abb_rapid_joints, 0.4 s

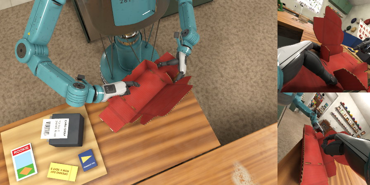R joints 37 47 -31 101 101 -68 -59, 456 -170 73, 4 33 -94, 10 94 33, 0, tips 33 78 95, 29 110 121, 5 40 64. L joints -2 13 -18 113 53 -34 29, 427 23 21, 9 -92 -38, -100 -8 -2, 96, tips 15 17 120, 21 -110 121, 4 -111 123. Torso joints 268. Base. Camera 784 -237 930, -34 13 -93, 37 93 -1
T_ROB_R: MoveAbsJ [37.3,47.1,-31.0,101.4,100.7,-67.7,-59.0], vmax, fine, tool0;
T_ROB_R: g_MoveTo 0.0;
T_ROB_R: Set_thumb [32.5,77.7,94.7];
T_ROB_R: Set_index [28.9,109.8,121.0];
T_ROB_R: Set_middle [5.0,40.2,64.1];
T_ROB_L: MoveAbsJ [-2.4,13.0,-18.4,112.6,52.8,-33.6,29.0], vmax, fine, tool0;
T_ROB_L: g_MoveTo 96.0;
T_ROB_L: Set_thumb [15.0,16.9,120.4];
T_ROB_L: Set_index [21.0,-110.2,121.4];
T_ROB_L: Set_middle [4.2,-111.4,122.7];
Set_torso [267.7];
Set_base [0.0,0.0,0.0];

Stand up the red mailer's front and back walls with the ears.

T_ROB_R: MoveAbsJ [37.4,47.0,-31.1,101.4,100.5,-67.8,-58.8], vmax, fine, tool0;
T_ROB_R: Set_thumb [32.5,77.5,94.8];
T_ROB_R: Set_index [28.9,109.3,121.8];
T_ROB_R: Set_middle [5.6,40.1,63.3];
T_ROB_L: MoveAbsJ [-2.9,12.1,-18.2,112.9,51.3,-33.0,29.2], vmax, fine, tool0;
T_ROB_L: Set_thumb [14.9,17.1,120.3];
T_ROB_L: Set_index [20.8,-110.1,122.1];
T_ROB_L: Set_middle [4.1,-111.2,122.6];
Set_base [-0.1,0.0,0.0];
